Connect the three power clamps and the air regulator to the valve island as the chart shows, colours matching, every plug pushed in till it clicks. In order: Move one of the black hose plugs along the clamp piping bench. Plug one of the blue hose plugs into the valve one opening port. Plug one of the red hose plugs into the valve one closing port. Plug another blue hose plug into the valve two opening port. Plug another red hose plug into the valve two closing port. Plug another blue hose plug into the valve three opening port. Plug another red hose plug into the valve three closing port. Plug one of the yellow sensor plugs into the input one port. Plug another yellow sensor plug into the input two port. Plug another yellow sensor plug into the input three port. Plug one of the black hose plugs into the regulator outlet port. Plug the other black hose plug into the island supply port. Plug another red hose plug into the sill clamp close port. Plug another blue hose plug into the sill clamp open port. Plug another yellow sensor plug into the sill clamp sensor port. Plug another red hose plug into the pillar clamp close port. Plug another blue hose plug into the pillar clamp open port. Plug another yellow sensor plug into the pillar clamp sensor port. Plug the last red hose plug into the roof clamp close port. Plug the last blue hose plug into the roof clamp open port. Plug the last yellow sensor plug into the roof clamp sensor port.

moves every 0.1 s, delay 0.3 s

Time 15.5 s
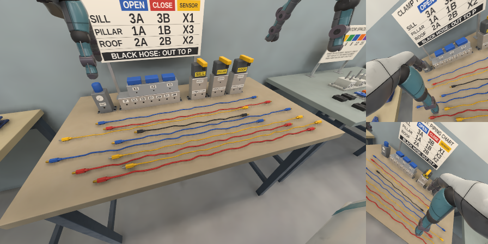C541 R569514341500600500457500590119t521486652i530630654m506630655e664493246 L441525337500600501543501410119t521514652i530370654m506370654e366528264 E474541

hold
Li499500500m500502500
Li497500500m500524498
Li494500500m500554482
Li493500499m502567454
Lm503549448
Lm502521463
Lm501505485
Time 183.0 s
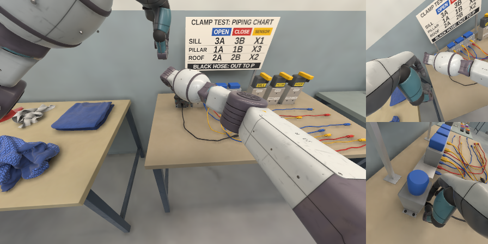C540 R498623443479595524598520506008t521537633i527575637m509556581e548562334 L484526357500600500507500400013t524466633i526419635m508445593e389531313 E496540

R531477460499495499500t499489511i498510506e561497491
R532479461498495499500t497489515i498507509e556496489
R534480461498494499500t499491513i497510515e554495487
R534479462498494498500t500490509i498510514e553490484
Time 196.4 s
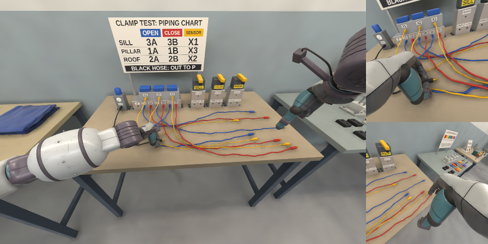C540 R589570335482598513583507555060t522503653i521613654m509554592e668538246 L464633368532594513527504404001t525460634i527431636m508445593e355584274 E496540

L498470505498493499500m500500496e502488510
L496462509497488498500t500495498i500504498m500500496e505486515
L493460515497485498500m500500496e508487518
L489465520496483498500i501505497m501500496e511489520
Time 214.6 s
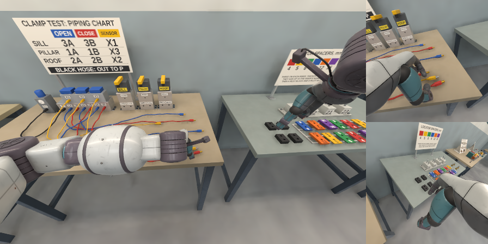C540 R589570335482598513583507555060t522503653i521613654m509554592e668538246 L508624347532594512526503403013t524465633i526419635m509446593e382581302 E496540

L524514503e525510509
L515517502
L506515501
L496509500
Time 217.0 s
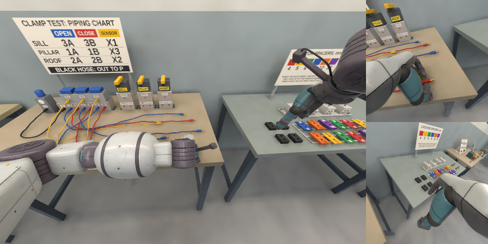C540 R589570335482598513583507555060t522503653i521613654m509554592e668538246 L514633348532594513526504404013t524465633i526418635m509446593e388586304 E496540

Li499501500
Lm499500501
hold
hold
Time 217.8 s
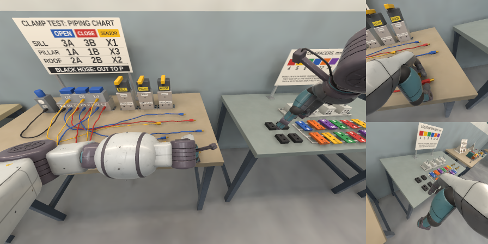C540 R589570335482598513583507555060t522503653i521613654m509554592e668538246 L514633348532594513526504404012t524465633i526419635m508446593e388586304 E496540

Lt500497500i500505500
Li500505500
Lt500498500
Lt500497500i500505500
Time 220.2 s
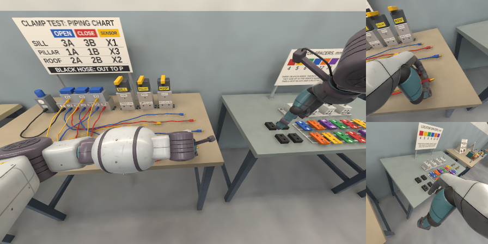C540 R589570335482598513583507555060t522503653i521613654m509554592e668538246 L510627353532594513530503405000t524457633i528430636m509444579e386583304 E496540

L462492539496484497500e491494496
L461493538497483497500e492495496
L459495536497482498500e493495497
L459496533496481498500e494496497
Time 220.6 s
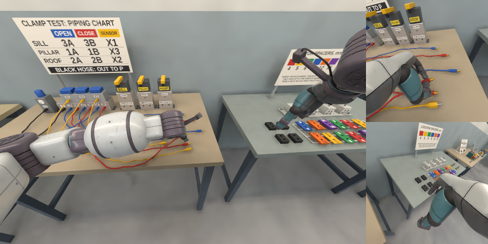C540 R589570335482598513583507555060t522503653i521613654m509554592e668538246 L497622369533593514549496413000t524458633i527430636m509444580e382578303 E496540

L457496530496481497500e494496497
L455496527496481497500e492496496
L453498523496482498500t500495498i501505497e492497495
L453497521496482498500i501506497m500500499e492496495
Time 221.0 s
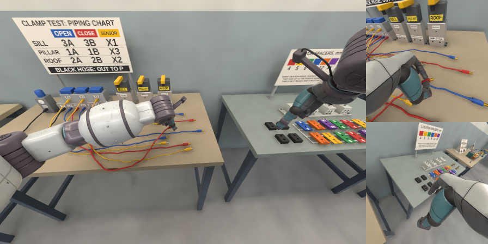C540 R589570335482598513583507555060t522503653i521613654m509554592e668538246 L480619384533593517569489428000t524458633i527430636m509444580e379577302 E496540

L451498518496481498500t501494498e491496494
L449500515496481498500e489498492
L448500512496482497500m500500499e488497491
L447501510496482497500t500493497i501507496e488497491
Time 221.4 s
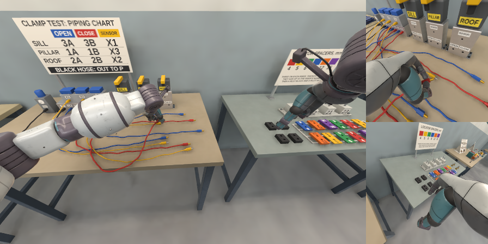C540 R589570335482598513583507555060t522503653i521613654m509554592e668538246 L461618394533592520584481450000t524458633i527430636m509444580e376575300 E496540

L446502509496482498500t501492497i502508496e489497491
L447504509496484498500t500493497e490498492
L448506511497485498500i502508495e492498493
L449510515497485498500e496501496
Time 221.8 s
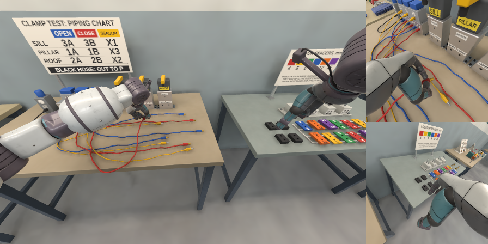C540 R589570335482598513583507555060t522503653i521613654m509554592e668538246 L439618399531592523593475475000t524457633i527430636m509444579e371574296 E496540

L456512520497487499500e502500502
L467516524498491499500e509501509
L481513526499494500500
L492510523
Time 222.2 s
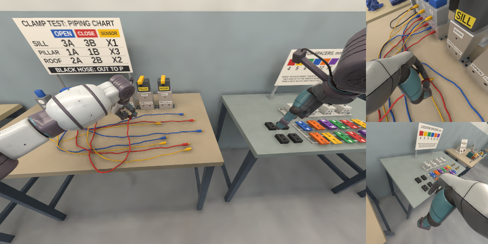C540 R589570335482598513583507555060t522503653i521613654m509554592e668538246 L418620404529592525595470498000t524457633i528430636m509444579e367573293 E496540

L498505516
hold
Li501507496
L501500500t500496498i500505497
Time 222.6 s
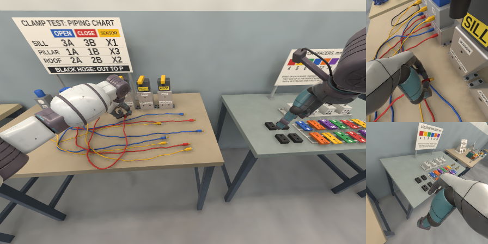C540 R589570335483598513583507555060t522503653i521613654m509554592e668537246 L408626414528593525595469508000t524457633i528430636m509444579e372574297 E496540

Lt500497499i500504498
Lm500500501
hold
Lm500500502
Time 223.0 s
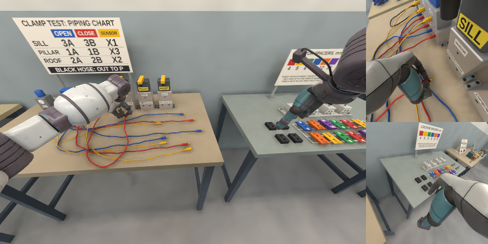C540 R589570335482598513583507555060t522503653i521613654m509554592e668538246 L408626416528593526595469508000t524457633i527430636m509444579e374574299 E496540

hold
hold
hold
L499499506501500499500
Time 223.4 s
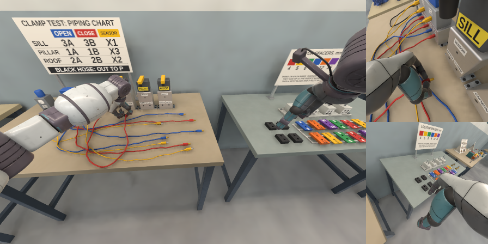C540 R589570335482598513583507555060t522503653i521613654m509554592e668537246 L408626416527593526595470508000t524458633i527430636m509444580e374574299 E496540

L499499513502500499500
L499499516502500499500
L499499516502499499500i501505497
L498499516503499499500
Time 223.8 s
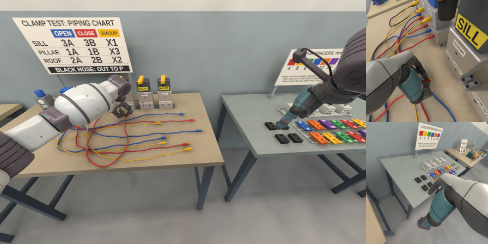C540 R589570335482598513583507555060t522503653i521613654m509554592e668538246 L407626417528592527595469508000t524458633i527430636m509444581e374574299 E496540

L499499515503499499500
L500500509
Lm500500499
L500500500
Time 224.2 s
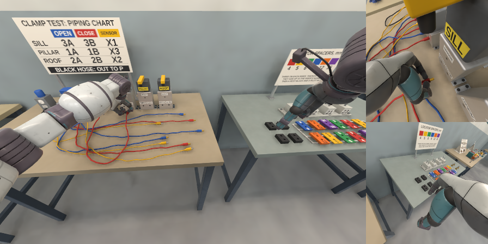C540 R589570335482598513583507555060t522503653i521613654m509554592e668537246 L407626424530591529594467507000t524458634i527430636m509444581e378574302 E496540

hold
Lm500500501
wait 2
L499500506e504495505
L499500512499500499500
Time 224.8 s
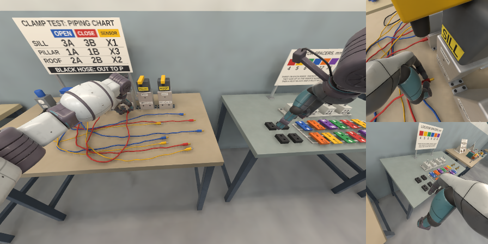C540 R589570335482598513583507555060t522503653i521613654m509554592e668538246 L407626426529591530594467508000t524458634i527430636m509444580e379574303 E496540

L499500517
L500501518499500500500
L499499516
L500499512t500496498m500500499
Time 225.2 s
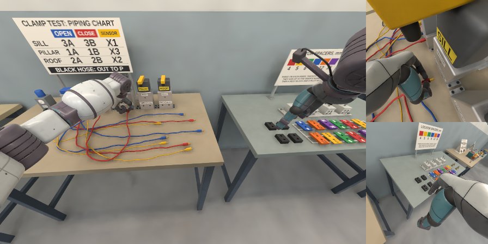C540 R589570335482598513583507555060t522503653i521613654m509554592e668538246 L407626429530591530594466508000t524458634i527430636m509444581e381572305 E496540

L499500509
L499500508t500497499
L499499506
Lm500500501
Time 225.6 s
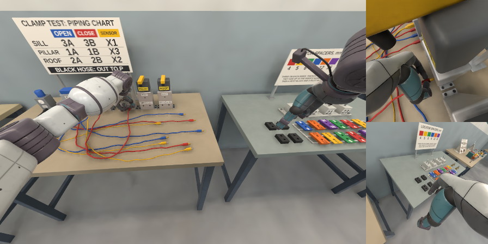C540 R589570335482598513583507555060t522503653i521613654m509554592e668537246 L407626435530591529594466508000t524458633i527430636m509444580e387571309 E496540

L500500502t501496498m501500500
Lt501495498i501506497m500500499
Lt501494498
Lt502493498i502507496
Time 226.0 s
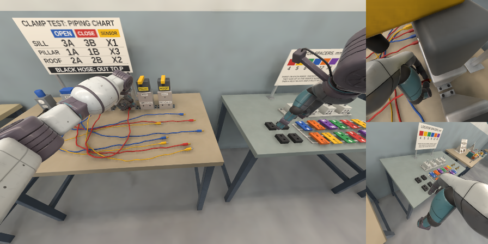C540 R589570335482598513583507555060t522503653i521613654m509554592e668538246 L406626437530591529594466508000t523458633i527430636m509444580e390570311 E496540

Lt502491496i502510494
L500500504t503485493i503515491m500500501
L499500506t503481490i503518488
L499500505m501500500
Lt504481491i504519488m500500499
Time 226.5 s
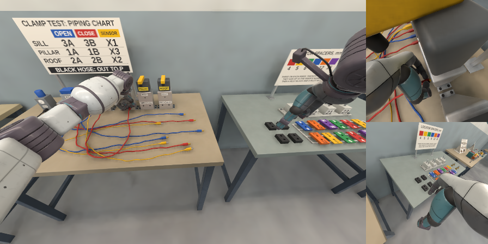C540 R589570335482598513583507555060t522503653i521613654m509554592e668538246 L406626437530591529594466508000t523457633i528430636m509444579e390571311 E496540

hold
hold
hold
L499500500t503486493i503515491
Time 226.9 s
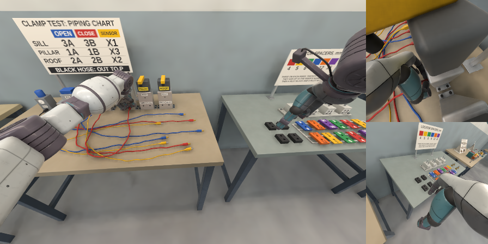C540 R589570335482598513583507555060t522503653i521613654m509554592e668538247 L406626438530591529594466508000t523457633i528430636m509444579e391570312 E496540

L499500499t501495498i501505497
Lt500501500i500499500
L500500498
L500500492t500501500i500499500
L501500486t500501500i500499500
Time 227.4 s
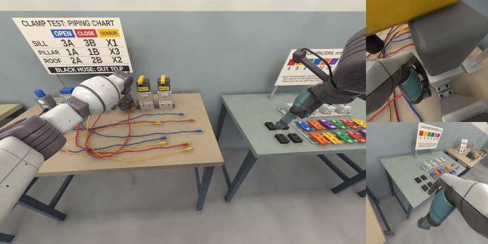C540 R589570335482598513583507555060t522503653i521613654m509554592e668538246 L406626438530591529594466508000t523457633i527430636m509444579e391570311 E496540

L501500484t500503500i500497500
L501501485t500503500m500500501e485501491
L500501490t500501500i499497500m500501504
Lt501499500i500498499m500501508
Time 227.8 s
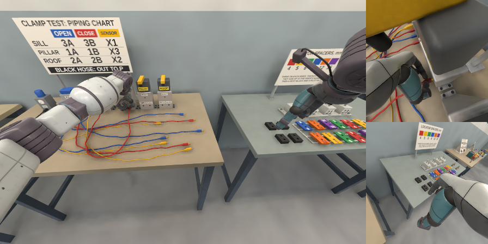C540 R589570335482598513583507555060t522503653i521613654m509554592e668538246 L406626435530591529594467508001t523458633i527428636m509444579e388571309 E496540

L501500500i500499499m500502509
Lm500500508
Lm500500506
hold
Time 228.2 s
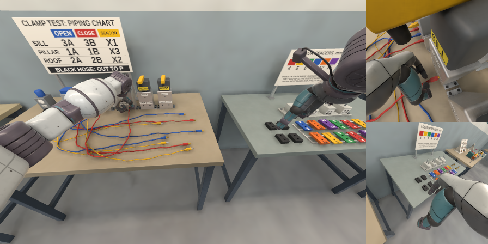C540 R589570335482598513583507555060t522503653i521613654m509554592e668538246 L407626431530591530594467508004t523460633i526425636m509445583e383572306 E496540

Lt500496500i500503500m500500502
Lt500495500i500505500
hold
Lt501496500i501505500
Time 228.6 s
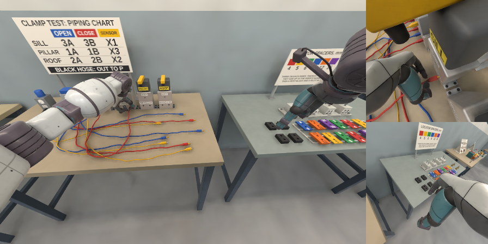C540 R589570335482598513583507555060t522503653i521613654m509554592e668537246 L407626431530591529594466508003t524459633i527425635m509446592e384571307 E496540

Li501505500
Lt500501500i500505500
Lt500499499i500501499
Lt501492495i501507495m500500497
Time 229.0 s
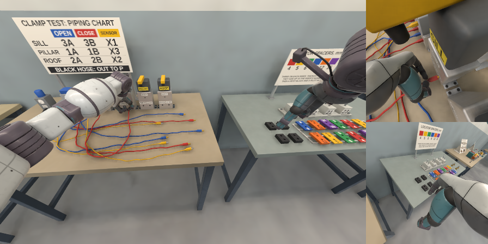C540 R589570335482598513583507555060t522503653i521613654m509554592e668537246 L407626431530591529594466508000t524454633i527430636m509446592e384571307 E496540

Lt503484491i503512491m500501496
Lt503482489i504516489
Lt503482490m500500496
Lt503481490i503518489m500500496
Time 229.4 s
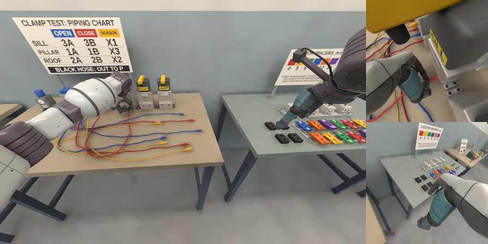C540 R589570335482598513583507555060t522503653i521613654m509554592e668537246 L407626431530591529594466508000t524454633i527432635m509446592e384571307 E496540

Lm500500496
L500500501m500500496
L500500503
L500500506i503519487m500500496
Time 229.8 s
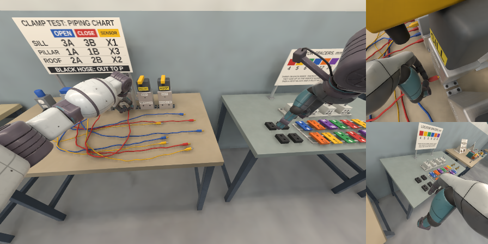C540 R589570335482598513583507555060t522503653i521613654m509554592e668537246 L407626431530591529594466508000t524453633i527432636m509446586e384572307 E496540

L500500508
L500500509
L500501509m500498498
L500501509
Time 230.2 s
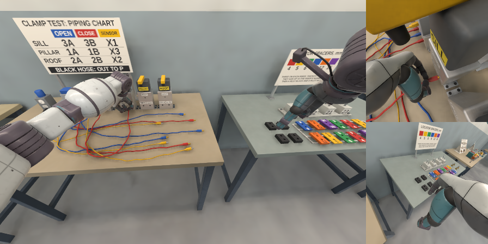C540 R589570335482598513583507555060t522503653i521613654m509554592e668538247 L407626431530591529594466508000t523452633i528431636m509446582e384571307 E496540

hold
hold
hold
hold
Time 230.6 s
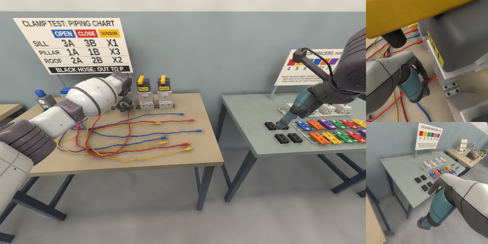C540 R589570335482598514583507555060t522503653i521613654m509554592e668538247 L406625433530591529594467508000t521452633i528431636m509445579e385571309 E496540

hold
L501502504t503491495i501510494
Lt499500500i500501500
L501502503t500501500i500499500
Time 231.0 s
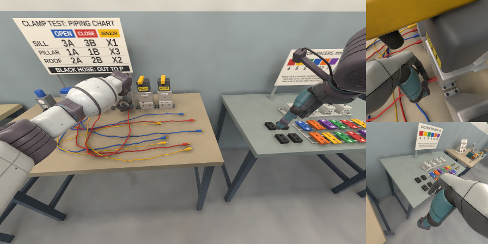C540 R589570335482598513583507555060t522503653i521613654m509554592e668538247 L406625433530591529594467508000t521452633i528431637m509445579e386571309 E496540

L501502502
L501502501t500502500i500498500
L501501499t500502500i500498500
L500500493t501505500i500493500m500500501
L500498485t502508500i499491500m500501506
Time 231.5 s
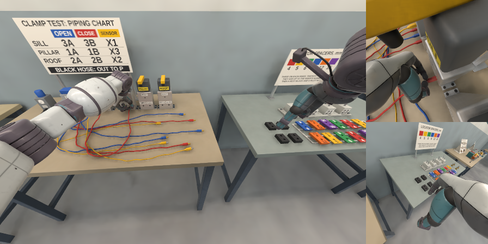C540 R589570335482598513583507555060t522503653i521613654m509554592e668538247 L407625433530591529594467508000t520453633i528431636m509445579e386571308 E496540

L499493472t503510500i499490499m500500507
L499488462m500500507e467500476
L499483456500504500500t502504500i499497499m500500507
L501481455501509501500i499499500m500501506
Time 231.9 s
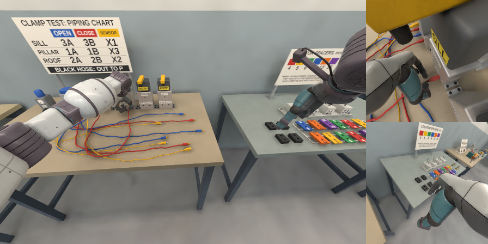C540 R589570335482598513583508555060t522503653i521613654m509554592e668537246 L407625429530591530594467508005t522459633i527423636m509445582e383572306 E496540

L507483459502514502500m500501505
L514488465503518503500m500500503
L520493471503519503500e478495478
L522496474503519503500
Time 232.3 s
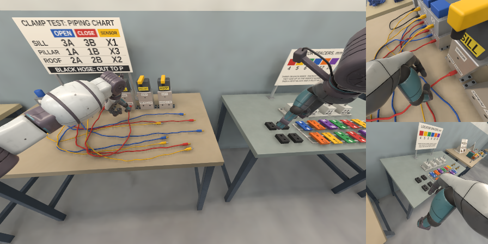C540 R589570335482598513583508556060t522503653i521613654m509554592e668537246 L407618411530591530595468500012t524465633i526419635m509446591e368572294 E496540

L523496478503519503500
L523499479503519503500
L523499480503519503500
L522500481503519503500
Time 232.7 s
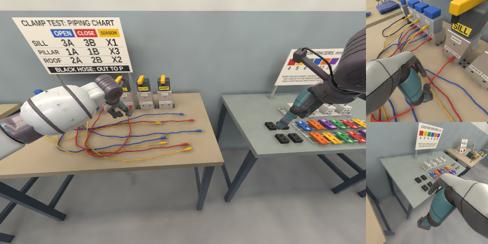C540 R589570335482598513583508555060t522503653i521613654m509554592e668537246 L415615399532591526593475474013t524465633i526418635m509446593e358571284 E496540

L523500482504519502500
L523501482504519502500e490497487
L522501482504519503500
L522500482504519503500
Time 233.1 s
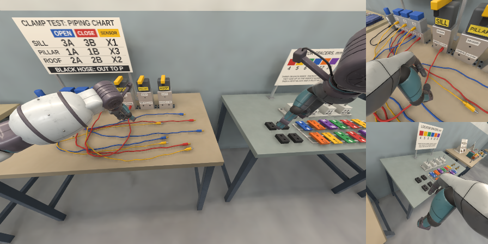C540 R589570335482598513583507555060t522503653i521613654m509554592e668537246 L425614391534592522584481448013t524465633i526418635m509446593e354571279 E496540

L523502482504518502500
L524502483504518502500
L525503484504519503500
L526505484504519503500e497499495
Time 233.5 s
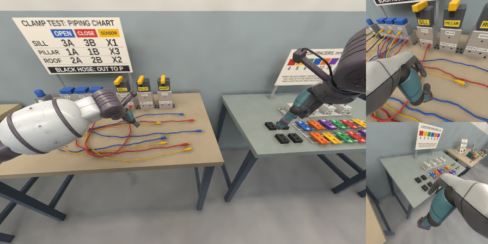C540 R589570335482598513583507555060t522503653i521613654m509554592e668538246 L434615383534592518567489427013t524465633i526418635m509446593e350570274 E496540

L529507485504518503500
L531509487504518503500
L533514491503518502500
L533516495503517502500
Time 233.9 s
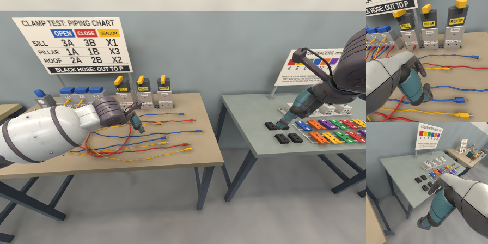C540 R589570335482598513583507555060t522503653i521613654m509554592e668538246 L445617377534593514546497411013t524465633i526418635m509446593e349571272 E496540

L528515499503512501500e509507510
L521512501502506501500
L510507501
hold
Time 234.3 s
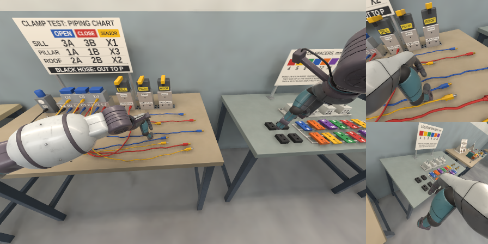C540 R589570335482598513583507555060t522503653i521613654m509554592e668538246 L458622373533594510523503403013t524465633i526418635m509446593e351574273 E496540

L499500500500500499500
hold
L500500500
hold
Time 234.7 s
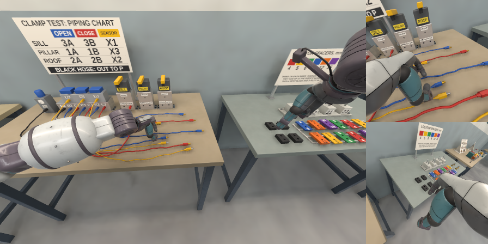C540 R589570335482598513583507555060t522503653i521613654m509554592e668537246 L462625373532594510520504402013t524465633i526418635m509446593e353576276 E496540

hold
L509500501
L519501502500499500500
L529502503
L534504504500498501500e524510524
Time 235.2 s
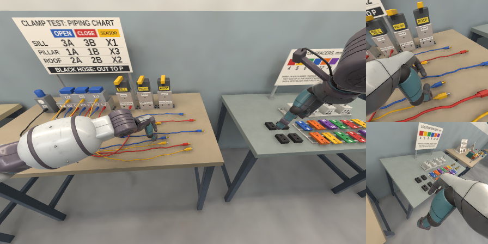C540 R589570335482598513583507555060t522503653i521613654m509554592e668537246 L462625373533594510520504402013t524465633i526418635m509446593e353576276 E496540

L533509504500498501500e524510523
L528513503500498500500
L517516502
L507515501
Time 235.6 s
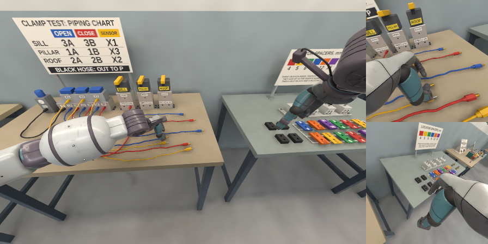C540 R589570335483598513583507555060t522503653i521613654m509554592e668538246 L474626375533594511522503402013t524465633i526418635m509446593e360579283 E496540

L497509499
L490503497
L486500496
L487500496
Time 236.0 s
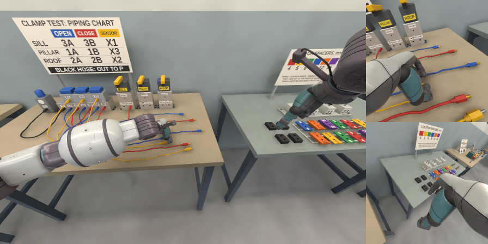C540 R589570335482598513583507555060t522503653i521613654m509554592e668538246 L480632376533594511523503403013t524465633i526418635m509446593e367584288 E496540

L486500497e490494492
L486500497e490493492
L486500497
L487501496
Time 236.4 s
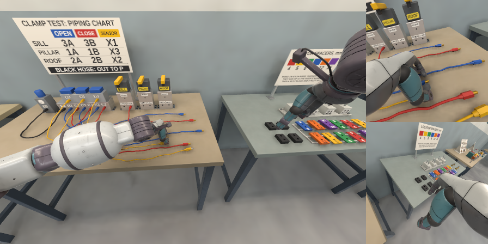C540 R589570335482598513583507555060t522503653i521613654m509554592e668538246 L475632374533594511523504403013t524465633i526418635m509446593e363584284 E496540

L492502497
L497503499
hold
L500503501
